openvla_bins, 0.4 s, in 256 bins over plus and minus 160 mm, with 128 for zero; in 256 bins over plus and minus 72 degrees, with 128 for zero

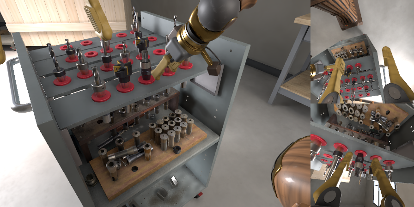R 29 -93 510, -40 36 84, -73 43 -53, 50. L -114 -74 211, 3 80 60, -82 36 -44, 100. Camera 654, -2 -79 -62

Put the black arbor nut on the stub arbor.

156 189 151 115 138 122 127 128 128 128 128 128 128 255
